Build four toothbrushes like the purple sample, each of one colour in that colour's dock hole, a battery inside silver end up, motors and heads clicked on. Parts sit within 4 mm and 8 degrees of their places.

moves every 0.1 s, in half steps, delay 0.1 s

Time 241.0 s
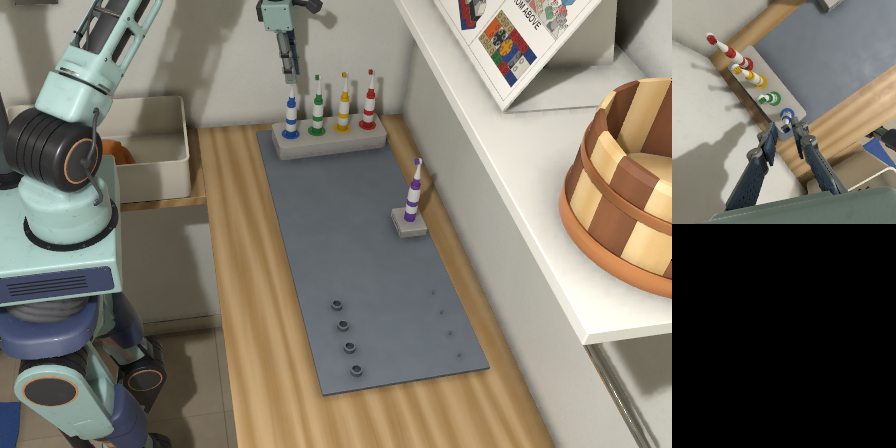C543 R491722613518598499485502401026e438626542

R472472464
R460472445500500500534
R448470429
R442472421
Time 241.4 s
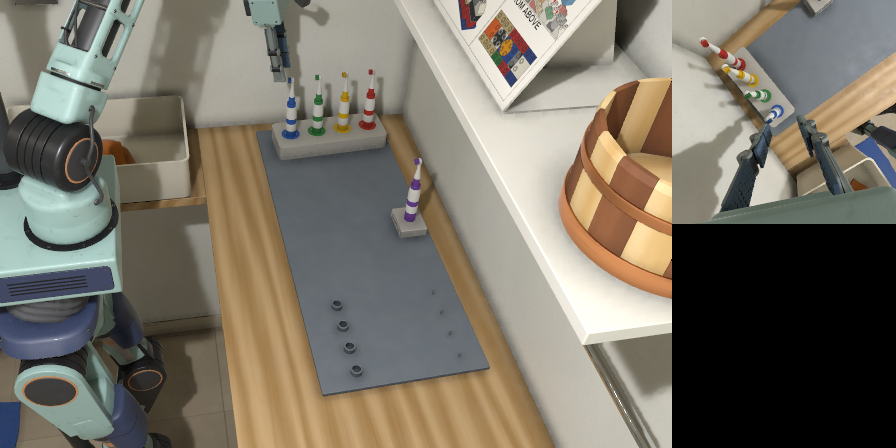C543 R484715604518598500485503401054e434616535

R445482426
R454492437
R470504458
R483512478
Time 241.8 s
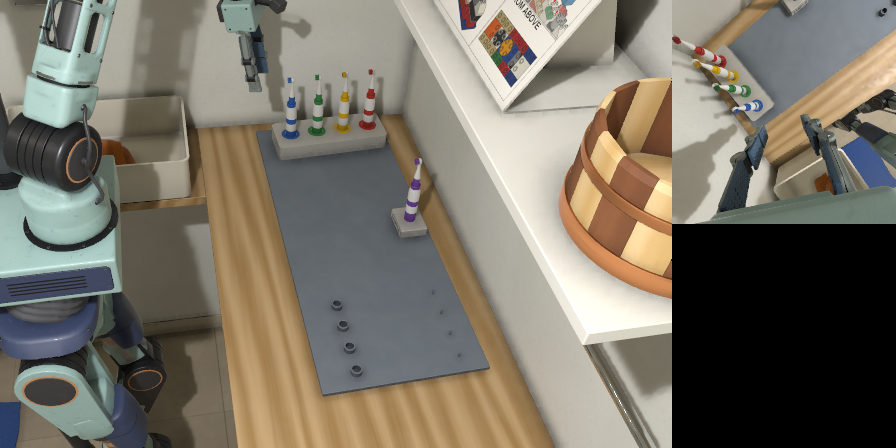C543 R473712589518598500485503401060e424602520

R493512491
hold
hold
hold
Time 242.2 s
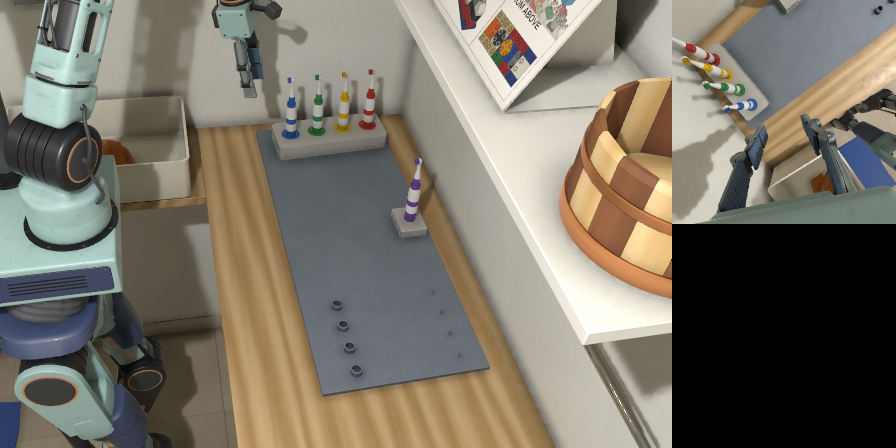C543 R472714587518598500485502401060e424601520

hold
hold
hold
hold
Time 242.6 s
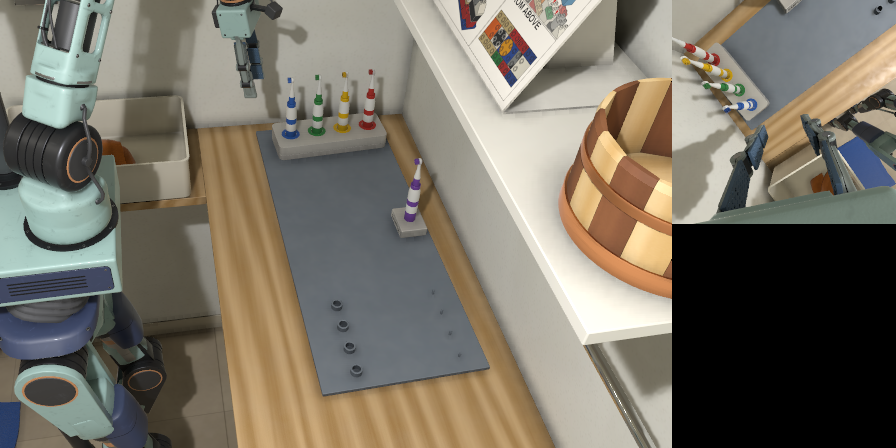C543 R472714588518598499485502401060e424602520

hold
hold
hold
hold
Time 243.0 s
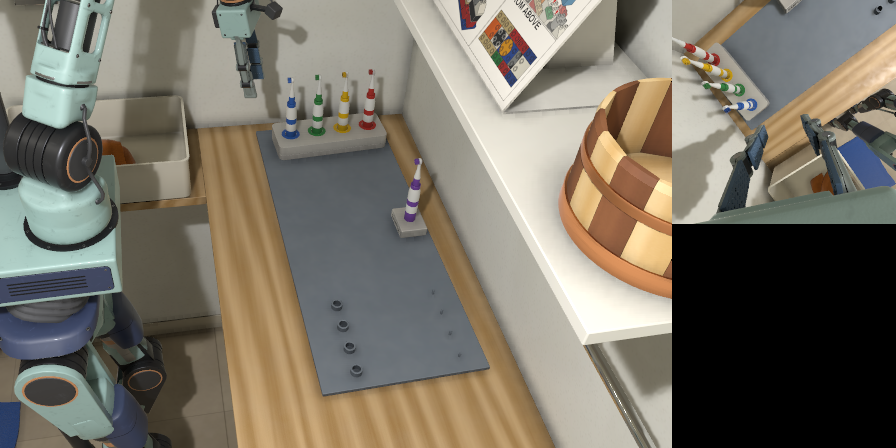C543 R472714588518598499485502401060e424602520

done
